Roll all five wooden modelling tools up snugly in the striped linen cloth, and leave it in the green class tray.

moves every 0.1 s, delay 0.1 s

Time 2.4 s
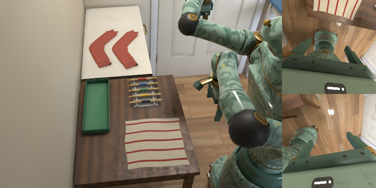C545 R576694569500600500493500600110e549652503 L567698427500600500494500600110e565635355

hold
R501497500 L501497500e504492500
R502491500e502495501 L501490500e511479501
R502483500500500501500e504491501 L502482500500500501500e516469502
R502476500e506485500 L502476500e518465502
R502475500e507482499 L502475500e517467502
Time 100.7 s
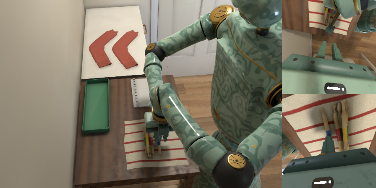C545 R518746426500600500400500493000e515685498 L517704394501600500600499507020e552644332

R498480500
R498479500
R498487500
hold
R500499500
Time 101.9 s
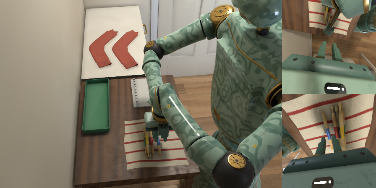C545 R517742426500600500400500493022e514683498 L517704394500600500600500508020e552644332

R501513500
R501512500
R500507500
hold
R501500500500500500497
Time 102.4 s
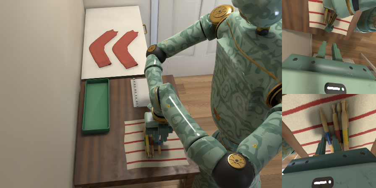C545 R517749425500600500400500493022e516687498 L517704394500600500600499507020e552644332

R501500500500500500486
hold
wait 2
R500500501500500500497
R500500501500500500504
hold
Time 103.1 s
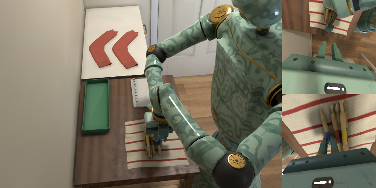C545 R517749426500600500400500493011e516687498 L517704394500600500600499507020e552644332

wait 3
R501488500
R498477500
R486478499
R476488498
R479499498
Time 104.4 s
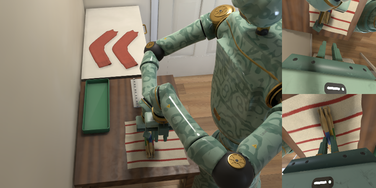C545 R509744425500600500400500493019e514683497 L517704394500600500600500507020e552644332

hold
hold
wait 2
R498496500500500500507
R495493500500500500540
R496495500500500500540
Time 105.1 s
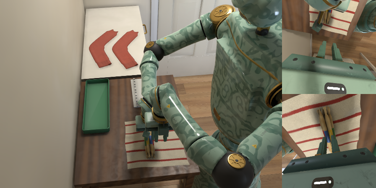C545 R508743425500600500400500493015e514682497 L517704394500600500600499507020e552644332

R499498500500500500525
hold
R501501500
R500509500
R500516500
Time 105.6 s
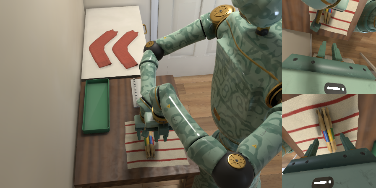C545 R507742425500600500400500492070e513682497 L517704394500600500600499507020e552644332

R501515500
R501511501
hold
hold
R500500500
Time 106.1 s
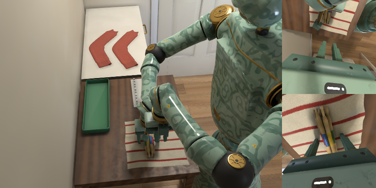C545 R507748425500600500400501493070e515685497 L517704394500600500600499507020e552644332

R500500500500500501486
hold
R501500500500500500500
hold
R500500500500500500493
hold
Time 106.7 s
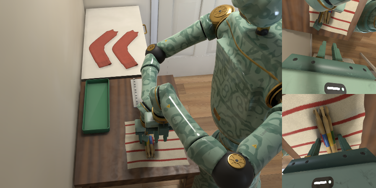C545 R507749425500600500400500493056e515686497 L517704394500600500600499507020e552644332

hold
hold
R501499500500500500493
hold
hold
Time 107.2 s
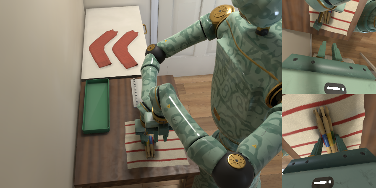C545 R507749425500600500400500493042e515686497 L517704394500600500600499507020e552644332

R500500500
R500500500500500500495
hold
hold
hold
R500500501500500500508
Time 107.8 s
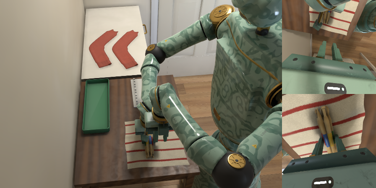C545 R507749425500600500400500493037e515686497 L517704394500600500600499507020e552644332

hold
R501499500
R501499500
R500492500 L497505500
R500480500 L491515500
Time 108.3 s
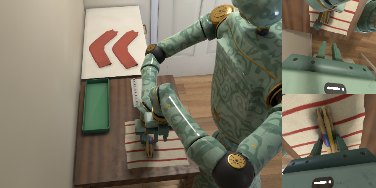C545 R507748425500600500400500493045e515685497 L516704394500600500600500507020e552644332

R494473503499500500494 L483525502
R483474510 L474533507500500501500
R474481516500500500491 L468536513
R471492519 L465534517
R469498519500500500493 L463532518
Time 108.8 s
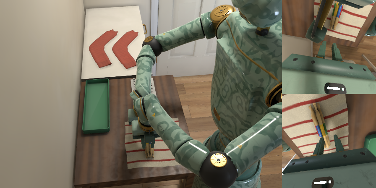C545 R501737429500600500400500492032e512679501 L506719397501600500600499507020e547654339

R469500519 L463532519
R471499518500500500495 L465530518
R476499515 L470525516
R484500511 L480517511
L491507505
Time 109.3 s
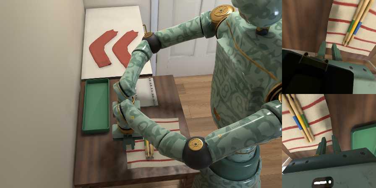C545 R484737439501600500400500492020e511677506 L487737406502600500600498507020e539666358

hold
R501499499
hold
hold
R500510500 L501510500
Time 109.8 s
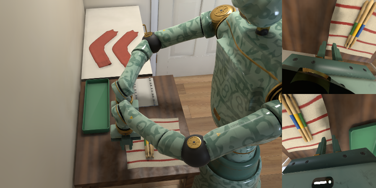C545 R483737439500600500400500492020e511677507 L485738407500600500600500507020e539667361

R499520500 L502520500
R499525501 L503525501
R499524501 L501524501
R500519500 L501519500
R501513500 L501512500
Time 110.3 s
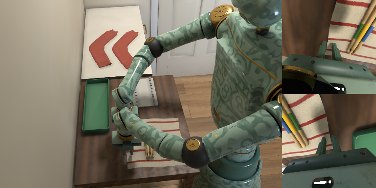C545 R482748439501600500400501492020e514682505 L486749407501600500600499507020e540673364

L501506500500500501500
R501504501
hold
hold
L499501500
L499502500
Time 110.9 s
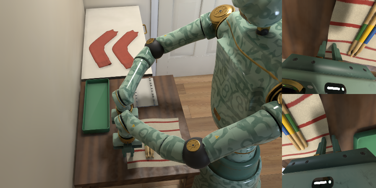C545 R482749439500600500400500492020e514683504 L486751407500600500600500507020e540675364

hold
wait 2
L500501500
L500502500
L500502500
hold
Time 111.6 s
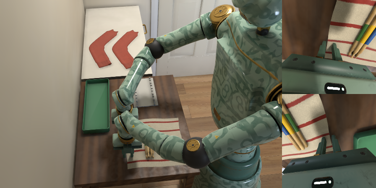C545 R482749439500600500400500492020e514683504 L486752407500600500600500507020e540676365

hold
L501503500
R503504501501500500496 L502504500500500500496
L503504500
R503504501500500500497 L503504500500500500495
R503504501 L503504500
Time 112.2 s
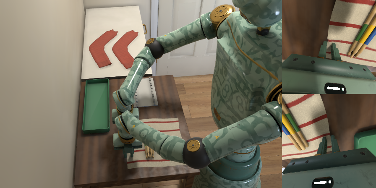C545 R483749439500600500400500492012e514683504 L487752407500600500600500507011e541676365

R503504501500500500497 L503504500500500500497
R504504501
R503504501500500500497 L503504500500500500497
R504504501 L504504500
L503504499
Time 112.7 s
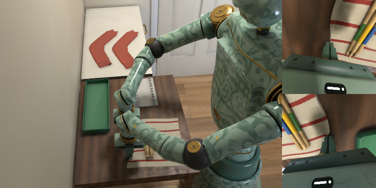C545 R484749439499600499400499492002e514684505 L488752407499600500600501507002e541676364

R503504501 L503504499
L502503499
hold
hold
hold
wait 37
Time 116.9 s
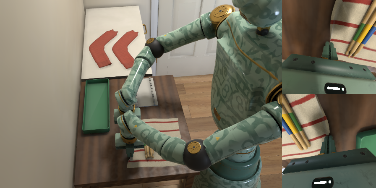C545 R484749439499600500400499492002e514684505 L488752407499600500600501507002e541676363

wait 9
R504493501 L504494499
R508483501 L507485500
R510476501500500500495 L510478500
R512475501 L513478500
R516478501 L516481501
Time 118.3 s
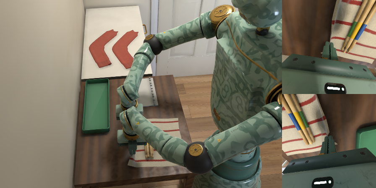C545 R488742440499600499400499492001e513681508 L492745407499600500600501507002e541673359

R520482502e499494508 L518484500500500499500
R524487502501500499500e500497507 L522488501
R526491502 L524493501
R527497502 L524498501
R527502502 L524502501
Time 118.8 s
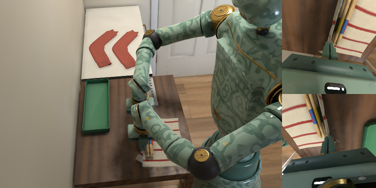C545 R500734440499600500400499492001e512678512 L502739408499600500600501507002e543668351

R525508502 L522507501
R523513502 L520511501
R517517502 L514514501
R511518501 L509515501
R506512500 L505510500
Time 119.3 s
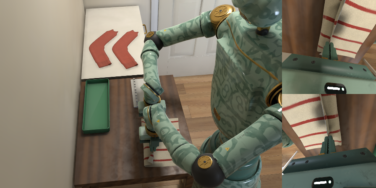C545 R510740441500600500400500492001e514681514 L512743409499600500600501507002e546671348

R502504500500500500510 L502504500500500500510
R501500501500500500508 L501501500500500500508
hold
hold
L500499500500500500497
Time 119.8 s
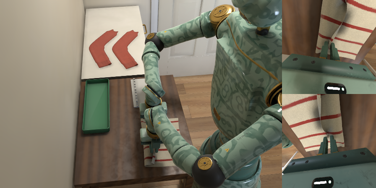C545 R512743442500600500400500492009e515683514 L513746409500600500600500507009e546672348

hold
L500500500500500500506
hold
hold
hold
R501500500 L502499500
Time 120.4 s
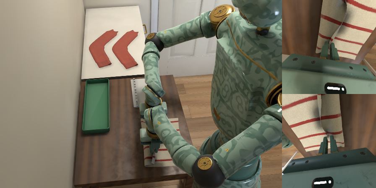C545 R512743441500600500400500492009e515683514 L513746409500600500600500507008e546673348

R504501500 L507500501
R507503500 L511502501
R507506501 L511506500
R507508501 L509509500
R505510501 L505510500
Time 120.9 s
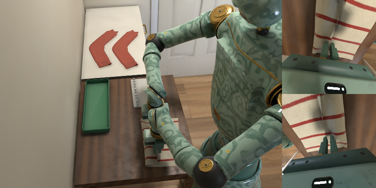C545 R514745442500600500400500492009e516684514 L517748409500600500600500507008e547673347

R504510500 L503510501
R502507500 L502507501
hold
hold
hold
R511497501500500500505 L511497500500500500503
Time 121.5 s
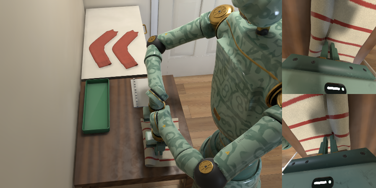C545 R516748442500600500400500492009e517686514 L518751409500600500600500507008e548676347

R522494503500500500506 L522494500500500500506
R531489507 L532490497
R536485510500500500503 L538486494500500500510
R538482512 L540483492
R537482513e498496505 L539483492
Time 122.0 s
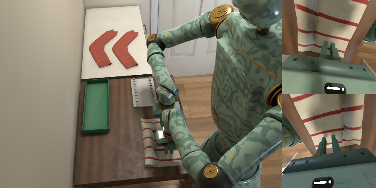C545 R526745444500600500400500492018e517685517 L528748409499600500600501507011e551674341

R532484512e498496502 L533485492499500499500
R524488510e498496500 L526489494
R513493506 L514494497
R505498502501500499503 L505498499
R501500500 L501499500500500499500
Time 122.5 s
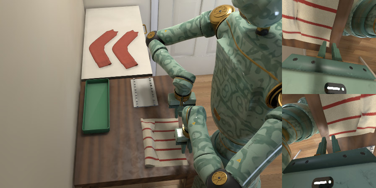C545 R542737450499600499400499492018e516683519 L545740405499600500600501507018e554670335

hold
L500500500
hold
hold
R498510500 L499510500
R497521500 L498520500
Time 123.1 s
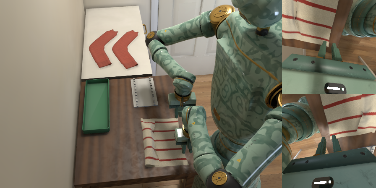C545 R542737450500600500400500492021e516683518 L545740405500600500600500507018e554670335

R496525500 L497525500
R496524500 L497524500
R498519500 L499519500
R500513501 L500513500
R500506501 L500507500500500500503
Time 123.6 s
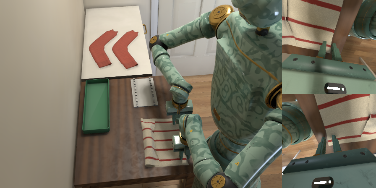C545 R540749450500600500400500492021e520690520 L544751405500600500600500507018e556677336

R500504501 L500507500500500499503
L500507500
hold
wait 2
R499504501 L499506500
R498504500500500499495 L498504500501500499495
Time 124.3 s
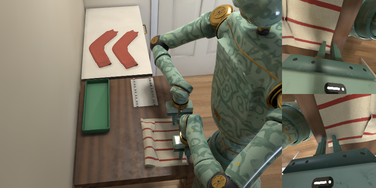C545 R540750450499600500400499492021e521690520 L544752405499600500600501507020e556677337

L497504500
R497504501501500499493 L497504499500500499493
R498504501 L497504499
R498504501500500500497 L497504500500500500497
R497504500 L497504499
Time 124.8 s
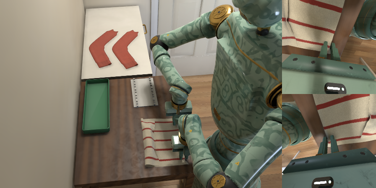C545 R539749450500600500400500492012e521690520 L543751405500600500600500507012e556677337

R497504501501500499497 L498504499500500500497
R497504501 L497504499
R497504501 L497504499
hold
R497503501
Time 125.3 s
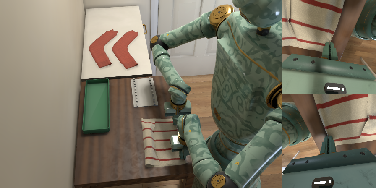C545 R538749450500600500400500492002e521690520 L542751405500600500600500507002e555677337

R498503501
hold
hold
hold
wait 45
R496491500 L496491498
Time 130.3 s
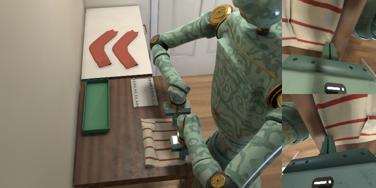C545 R538749450500600500400500492002e521690520 L542751405500600500600500507002e555677337

R492478500 L492479498
R490469500 L490470499
R488467499 L488466499
R482468498e490479501 L482467498
R476472499500501500500 L477471498
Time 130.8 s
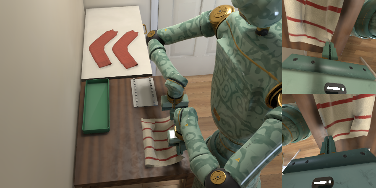C545 R534738449500600500400500492002e516681520 L537740405499600500600501507002e553669336

R472477499 L472476498
R469481498 L468481498
R466486498 L465487497
R464490498 L463491497
R464495498 L463495498
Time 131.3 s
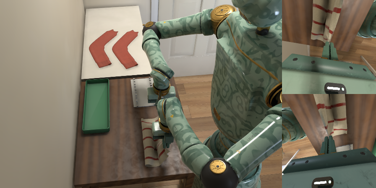C545 R518726448500600500400500493002e512672521 L521728403500600500600500507002e549660338

R464500498 L463499498
R464506498 L463505497
R466512498 L464510497
R471520498e504516492 L468518498
R475526499 L472525499
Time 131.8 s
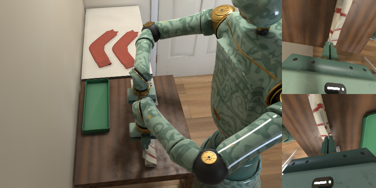C545 R499727447501600500400501493002e512672518 L502729402501600500600499507002e544661346

R481531500 L479531499
R488533500 L486534499
R495531500 L494532499
R501525500 L500526499
R503515500 L502516499
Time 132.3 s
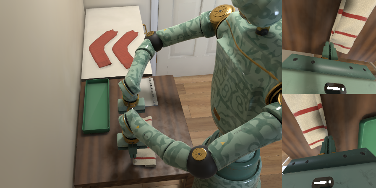C545 R489743446501600500400501493002e515682514 L492745401501600500600499507002e542671354

R502507500500499501508 L502508500500500501507
hold
R501501500
R501500500500500500497
R500500500 L500500500
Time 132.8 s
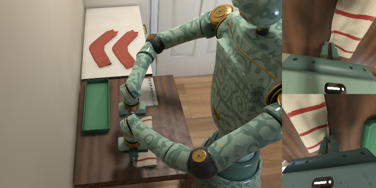C545 R490747446500600500400500492010e516684514 L492749401500600500600500507008e543674355

R498502500 L497502500
R495505500 L494503500
R491504500 L491502500
R489501499 L489501499
R493499499500500500506 L493500500
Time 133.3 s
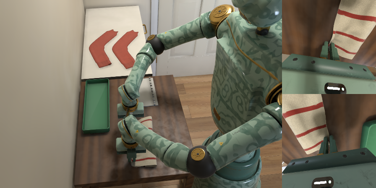C545 R487748446500600500400501492007e516685513 L490751401500600500600500507008e543674357

hold
R500500500500501501497
R500500500
R500500500500500500500
hold
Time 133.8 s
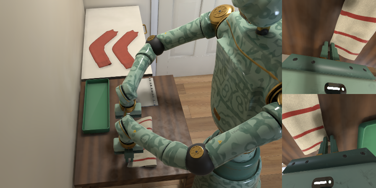C545 R485748446500600500400500493010e516684511 L488751401500600500600500507008e542675359

R501499500
hold
hold
R500488500500500500503 L500489500500500500503
R501477499500500500511 L501476499500500500509
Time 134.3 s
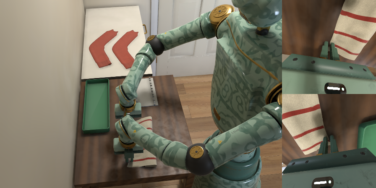C545 R485748446500600500400500493010e516684511 L488751401500600500600500507008e542675359

R506471494 L505466494
R514473487500500500515 L510464487500500500505
R523482478 L514468478
R530493471500500500514 L518474473500500500505
R532498468 L519478471
